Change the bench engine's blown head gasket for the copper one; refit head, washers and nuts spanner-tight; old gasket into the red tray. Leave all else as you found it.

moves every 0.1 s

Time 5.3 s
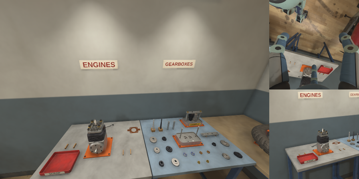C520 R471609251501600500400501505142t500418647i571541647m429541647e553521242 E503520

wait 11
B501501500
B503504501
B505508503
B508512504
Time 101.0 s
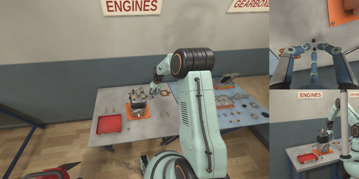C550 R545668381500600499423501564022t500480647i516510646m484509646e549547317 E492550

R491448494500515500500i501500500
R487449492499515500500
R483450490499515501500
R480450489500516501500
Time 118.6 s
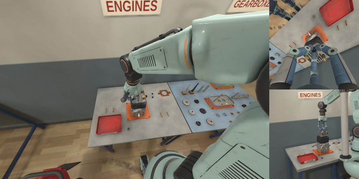C550 R500615326501600500446500584007t500489646i510505647m489506646e545513264 E492550

R501543467
R501546471
R501548474
R501549477
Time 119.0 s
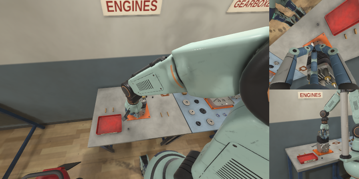C550 R500638312501600500446501584007t500489646i510505647m489506646e542514266 E492550

R500549479
R500550480499500501500
R500549483
R500548487
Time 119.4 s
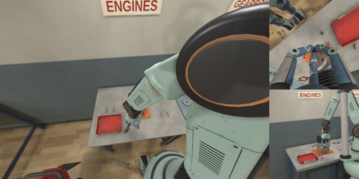C550 R501660304501600499446501584007t500489646i510505647m489506646e532519276 E492550

R500545492
R500542495
R500537498
R500531499
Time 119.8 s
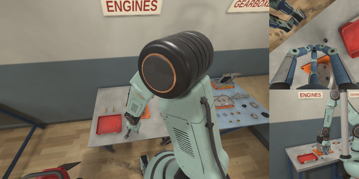C550 R501677302501600499446501584007t500489646i510505647m489506646e520529288 E492550

R500526500
R500521500
R500516500t500511494i486491491m511493493
R500511500
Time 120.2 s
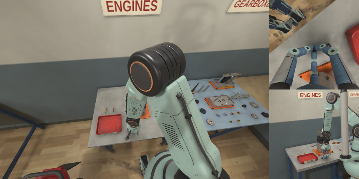C550 R501686302501600499446501584007t500489647i510505647m489506646e514537295 E492550

R500505500
hold
Rt500513493i484490490m515492491
R500501500500500500500t500514493i482489489m517491490
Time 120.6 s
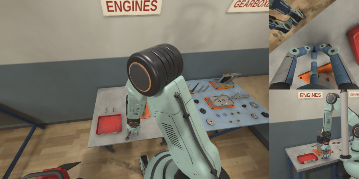C550 R501686302500600499446501584007t500489646i510506646m489506646e513538296 E492550

Rt500515492i480488487m518490489
Ri481488487
Rt500499498i498498497m501500498
R500501501t500495499i504502500m496502500
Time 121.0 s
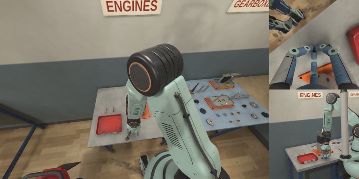C550 R501687302500600499446501584009t500488646i510506646m488507646e513538296 E492550

Rt500495499
Rt500494499i504503500m496503500
Rt500494500m496503500
Rt500497501i504504500m496504500
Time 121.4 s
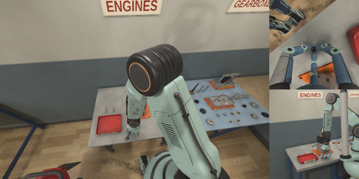C550 R501687302501600499446501584020t500480645i513508645m484509645e513538296 E492550

Rt500500501i506504501m496504501
Rt500502501i506504502m499501501
Rt500504501i502501501m501498500
Rt500505501i499498501m503496500
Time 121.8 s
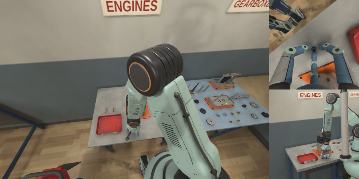C550 R501686302501600499446501584022t500483646i517511646m483510645e513538296 E492550

Rt500505501i497496501m503496501
Rt500503500i497495500m501499500
Rt500500499i497496500
R498500503t500497499
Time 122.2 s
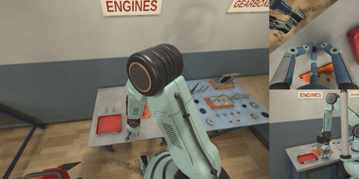C550 R501686302501600499446501584016t500485646i514506646m485508646e513538296 E492550

R499491503t500495498i501501500
R500480502t500498500i503505500m500501500
R501469501500502500500t500499501i503504500m499501501
R500461501500504500500i502502500
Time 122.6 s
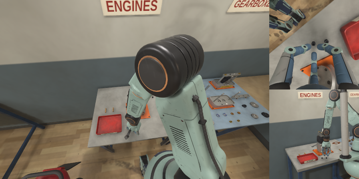C550 R501679302500600499447501585020t500482646i516510646m484509646e518532291 E492550

R500455502500508500500
R500450505500512500500
R500448509500513500500
R500448514500513500500
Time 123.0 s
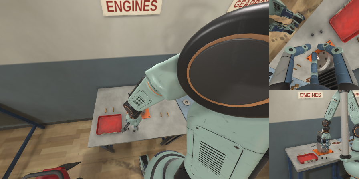C550 R501655305499600500462500593022t500481646i516510646m484509646e532519276 E492550

R500450518500513499500
R499450521499513499500
R499451523499514499500
R500453524500514500500
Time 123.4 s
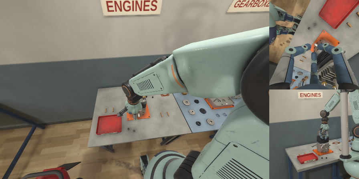C550 R500633314500600499481501598022t500481646i516510646m484509646e542514265 E492550

R500454527500513500500
R500455530500513499500
R499461535500513499500
R499467539500513499500
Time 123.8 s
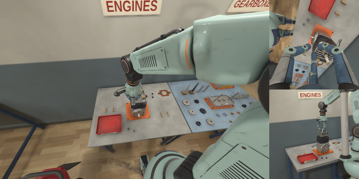C550 R500614327499600499501501600022t500481646i516510646m484509646e545513264 E492550

R499478541500513499500
R499489541501512500500
R499496538501509500500
R499499534
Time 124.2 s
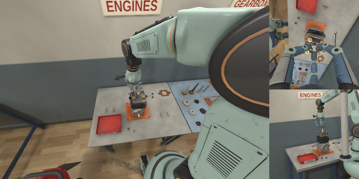C550 R499609344499600499516501599022t500481646i516510646m484509646e541516273 E492550

R499502529500502500500
R499503522
R500502512501500500500
R500500504
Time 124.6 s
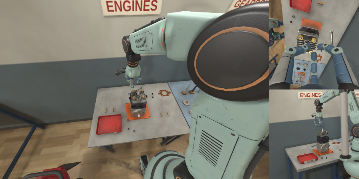C550 R499610352499600499517501599022t500481646i516510646m484509646e538519280 E492550

hold
hold
Rt500499500m499501500
Rt500490503i508504503m492505503
Rt500475506i526514506m475515506
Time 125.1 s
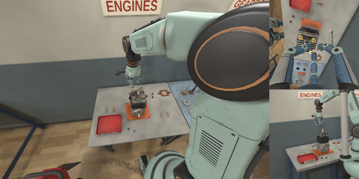C550 R499610352499600499517501599026t500479647i518511647m482510647e538519280 E492550

Rt500455504i540523504m460523504
Rt500452498i537522499m463522499
Rt500468496i532518494m468518494
Rt500482495
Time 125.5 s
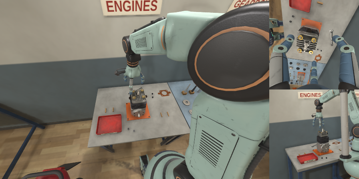C550 R499610352499600499517501599117t500430651i556533651m443533651e538519280 E492550

Rt500491497
hold
Rt500496499
Rt500501500i499500500m501500500
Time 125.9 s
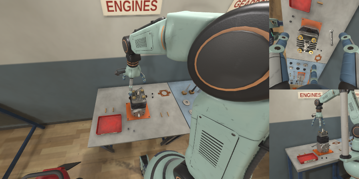C550 R499610352499600499517501599142t500418647i571540647m429540647e538519280 E492550

Rt500514505i490494504m510494504
hold
Rt500515504i490494503m510494503
Rt500515504i490494503m510494503
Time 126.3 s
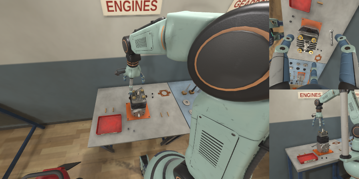C550 R499610352499600499517501599127t500430651i563536650m437536650e538519280 E492550

Rt500515503i490494502m510494502
Rt500515502i490494502m511494502
Rt500514501i489494501m511494501
Rt500511500i489494501m511494501
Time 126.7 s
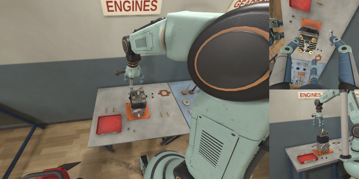C550 R499610352499600499517501599092t500451655i549528653m451528653e538519280 E492550

Rt500508499i489494500m510494500
Rt500506499i490494500m510494500
Rt500507498i490494499m510494499
Rt500507498i490494499m510494499
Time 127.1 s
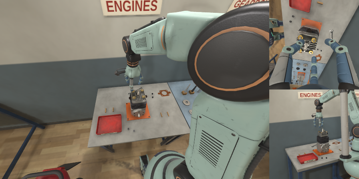C550 R499610352499600499517501599066t500461653i536521653m464521653e538519280 E492550

R500502500t500488493i518511494m481511494
R500504500t500496489i515509494m484510494
R500506500t500504487i502502495m497502495
R500507500t500512486i496498497m503498497
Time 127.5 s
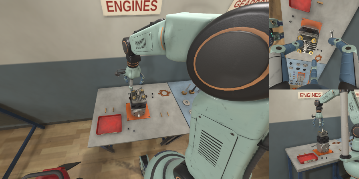C550 R499611352499600499517501599080t500460642i545526647m454526647e538520280 E492550

R500507500t500512490i491494495m509495497
R500507500i490494490m510494491
R500507500i488493487m510494490
R500507500i489494491m511494489
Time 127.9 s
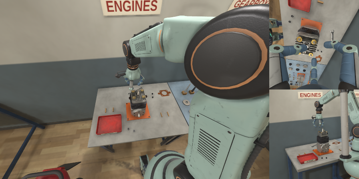C550 R499614352499600499517501599055t500472633i533519640m466520641e537520281 E492550

R500507500i490494495m510494493
R500507500i492496498m510494496
R500507500t500498503i497498498m500500498
R500507500t500498502i494496497m504498497
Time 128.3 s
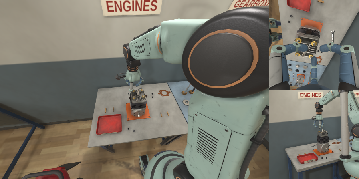C550 R499618352499600499517501599037t500472633i521512632m477513632e537521282 E492550

R500507500t500504499i499499500m503499500
R500507500t500503497i496498500m507496500
R500507500t500506496i493496497m509495497
R500507500t500502499i499499500m501499500
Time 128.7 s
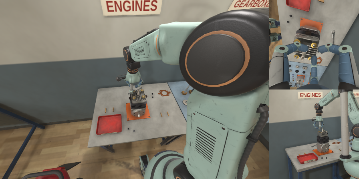C550 R499621352499600499517501599027t500475632i517509631m483510631e536521283 E492550

R500505500t500506499i496498498m503498498
Rt500501502i505503503m496502503
Rt500500501m496502502
R500500500
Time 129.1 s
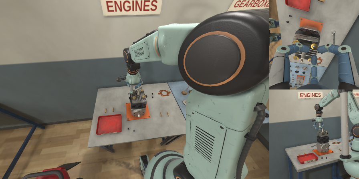C550 R499622352499600499517501599026t500478632i518510632m482510632e536521284 E492550

hold
R500505500
R500513500
R500516500
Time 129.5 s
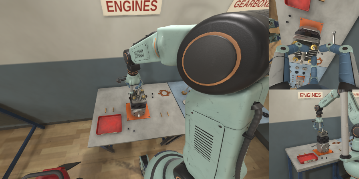C550 R499625352499600499517501599030t500477632i520511633m480511632e536522285 E492550

R500513500
R500508500
hold
R500501500
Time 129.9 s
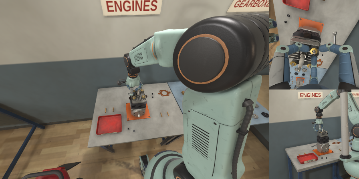C550 R499629352499600499517501599030t500477632i520511633m480511632e535523286 E492550

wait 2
Rt500506500i495498500m504498500
hold
Rt500505500i495497500m504498500
Rt500503500i495497499m504498500
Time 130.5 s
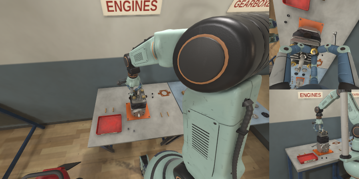C550 R499629352499600499517501599020t500483632i515509633m483510632e535523286 E492550

Rt500503500i495497500m504498500
Rt500503500i495497500m504498500
Rt500498500i500500499m502499500
Rt500502498i496497496m504498497
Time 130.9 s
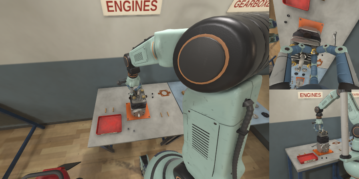C550 R499628352499600499517501599015t500484633i513508634m486508633e535523286 E492550

Ri495497495m505497496
Rt500504498i495497497
Ri494497497
Rt500504498m505497497
Rt500505498i493496496m506496496
Rt500505497i492496495m507496495
Rt500506497i492495495
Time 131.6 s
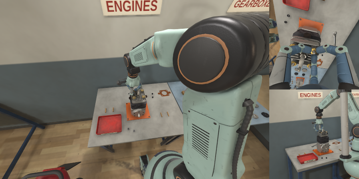C550 R499628352499600499517501599015t500484632i513507632m487508632e535523286 E492550

R500499500i491495494m508495494
R500496500t500507496i490494494m509494494
R500491500
R501485500t500506496i492496495m507496495
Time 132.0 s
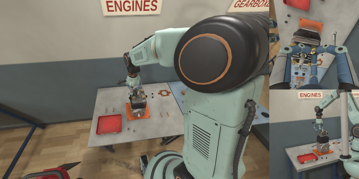C550 R499627352499600499517501599014t500484633i513507633m487508632e535522285 E492550

R499477500
R496470501
R485472505
R469483511
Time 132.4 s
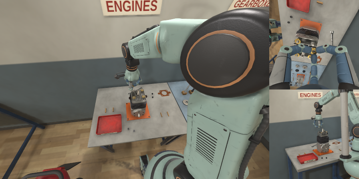C550 R496615353499600500517501599014t500484633i513507633m487508632e536521283 E492550

R457498515i491495494m508495495
R454512516i492495494
R459525514t500507495i491495493m509495494
R466536512t500508495i490494492m510494493
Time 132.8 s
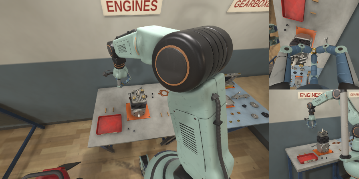C550 R478619359500600499517501599014t500484633i513507633m487508632e525529292 E492550

R471543510i489494492
R476546508
R479549507
R481549507
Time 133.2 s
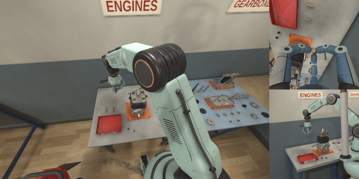C550 R467639363500600499517501599014t500484633i512507633m487507632e515541301 E492550

R483549506
R484549505
R487549504
R490548503
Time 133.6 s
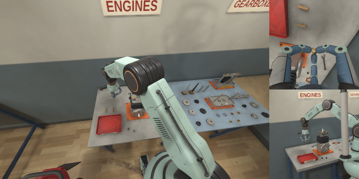C550 R460657365500600499517501599014t500484633i512507633m487507632e508554308 E492550

R494544502
R497541501
R499536501t500507495i491495493m508495494
R500532500t500506496i492495494m507495495
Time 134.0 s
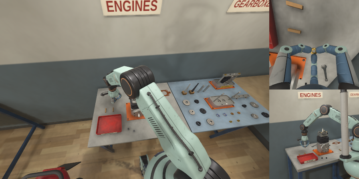C550 R458678366500600499517501599014t500484633i512507633m487507632e503565312 E492550

R500527499
R500522500
R500516500
R500512500
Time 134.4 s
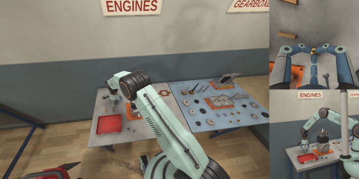C550 R458687365500600499517501599014t500484633i512507633m487507632e502571314 E492550

R500507500
hold
hold
Rt500505497i494496496m506496496
